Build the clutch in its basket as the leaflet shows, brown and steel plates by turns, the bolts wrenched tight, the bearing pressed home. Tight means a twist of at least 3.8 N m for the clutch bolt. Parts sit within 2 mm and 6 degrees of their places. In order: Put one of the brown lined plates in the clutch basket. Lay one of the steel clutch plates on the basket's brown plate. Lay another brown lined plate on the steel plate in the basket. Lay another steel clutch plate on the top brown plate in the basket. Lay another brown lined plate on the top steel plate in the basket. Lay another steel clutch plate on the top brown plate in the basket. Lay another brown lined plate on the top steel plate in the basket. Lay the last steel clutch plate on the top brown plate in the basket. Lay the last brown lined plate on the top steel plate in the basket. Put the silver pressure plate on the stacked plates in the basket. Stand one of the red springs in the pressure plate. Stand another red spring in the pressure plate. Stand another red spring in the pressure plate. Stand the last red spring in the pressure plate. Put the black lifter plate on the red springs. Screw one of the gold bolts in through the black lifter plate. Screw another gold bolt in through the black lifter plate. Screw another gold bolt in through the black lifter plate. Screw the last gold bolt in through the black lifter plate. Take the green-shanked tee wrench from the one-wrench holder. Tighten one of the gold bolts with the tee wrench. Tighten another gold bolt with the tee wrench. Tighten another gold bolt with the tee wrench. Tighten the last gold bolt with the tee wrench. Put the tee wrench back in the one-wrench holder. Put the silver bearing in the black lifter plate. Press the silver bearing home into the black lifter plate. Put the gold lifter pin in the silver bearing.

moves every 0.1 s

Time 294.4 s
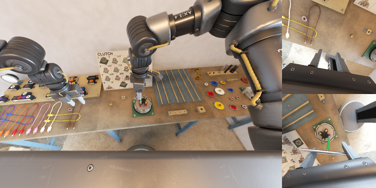C554 R499608329500600500497500400080e557517325 L414617316500600500597500522043e362528292 E500554

R500500500500459500500e497491496
R499500500500452500460
R499499499500446500463
R499500499500446500465
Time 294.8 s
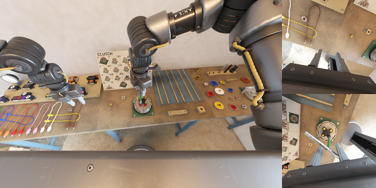C554 R499608329500600500557500418043e556514323 L413617316500600500597500522043e362528292 E500554

R499500500500455500500e496491495
R500500500500466500478 L500500500
R500500500500482500500
R500500499500495500500
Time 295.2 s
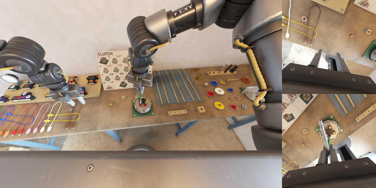C554 R499608329500600500594500467008e554511322 L413617316500600500597500522043e362528292 E500554

R500500500 L501500500
R501499500
R501497500
R500494500
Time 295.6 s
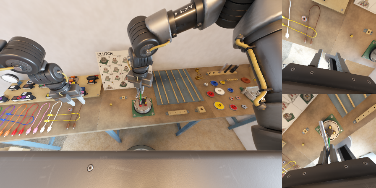C554 R499607329500600500594500466008e555511321 L414617316500600500597500522043e362528292 E500554

R500491500
R500491499
R500494499
R500497500
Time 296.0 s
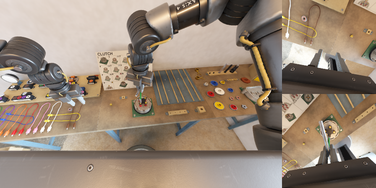C554 R499604329500600500594500466008e555509321 L414617316500600500597500522043e362528292 E500554

hold
hold
R503500503499485501500
R506500506499468503500
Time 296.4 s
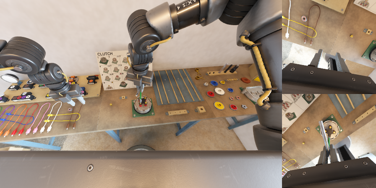C554 R499604329500600500597500474008e556509321 L414617316500600500597500522043e362528292 E500554

R509500509499456504500e513495498
R511500510499450505500e513493497
R511500511500447506500e514494498
R511500511500446507500e514496498
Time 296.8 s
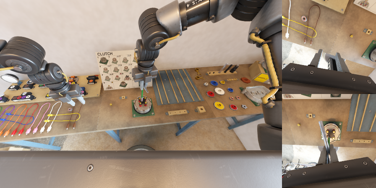C554 R503605333494600496589507544008e562506320 L414617316500600500597500522043e362528292 E500554

R510500511501446507500
R511500511502445508500
R511500510503447508500
R511500510504447509500
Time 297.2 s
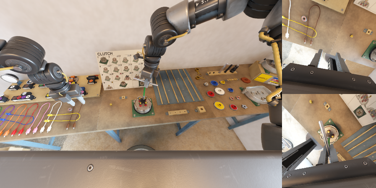C554 R508605338488599491530513595008e567505319 L414617316500600500597500522043e362528292 E500554

R510500511505446510500
R510500511505447510500e511503501
R509500510505454509500e513507504
R508501507504463508500e512508504
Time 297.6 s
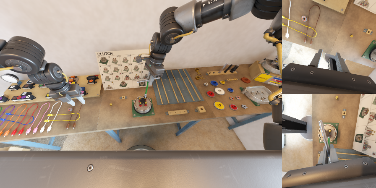C554 R512605343483598486455505589008e572506320 L414617316500600500597500522043e362528292 E500554

R505500504503479505500
hold
hold
R499500499500499500500
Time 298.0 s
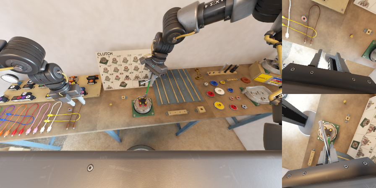C554 R513605344481597486439500579008e574507320 L414617316500600500597500522043e362528292 E500554

hold
hold
R501501500
R501504500
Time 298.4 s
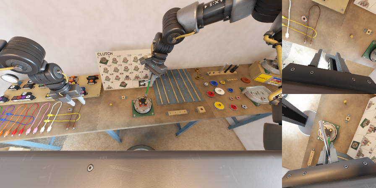C554 R513606344481597485438500579008e574507320 L414617316500600500597500522043e362528292 E500554

R501505500
R500504499
R497503497
R494502495
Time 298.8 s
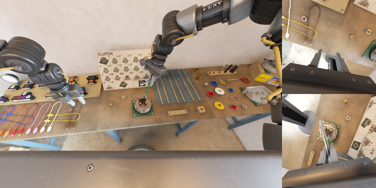C554 R513607343481597485438500579008e573508321 L414617316500600500597500522043e362528292 E500554

R491501493503500496500
R488499491506500492500
R489499492507500492500
R492500494505500494500
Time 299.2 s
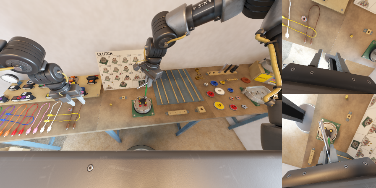C554 R509608340491599493438500579008e564505319 L414617316500600500597500522043e362528292 E500554

R497500497502500497500
hold
hold
R500501500
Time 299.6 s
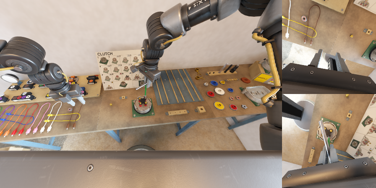C554 R508608340494600495438500579008e561504318 L414617316500600500597500522043e362528292 E500554

R500501500500501500540
R499501499500503500540
R499501499500507499540
R499500499500515498540
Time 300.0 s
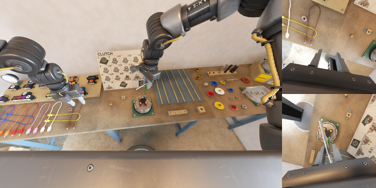C554 R508608340495600496443500582029e561505319 L414617316500600500597500522043e362528292 E500554

R498499499501525496540
R498499497502535495536
R497499497502542496500
R498499499501546498500
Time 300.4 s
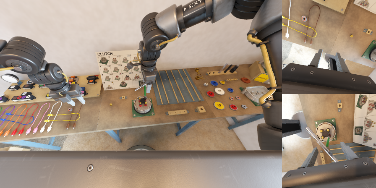C554 R507608339499600499487501599080e559506320 L414617316500600500597500522043e362528292 E500554

R500500500501546499500e502505503
R502500500500540500500
R501500500500535500500
R500500500500532500500
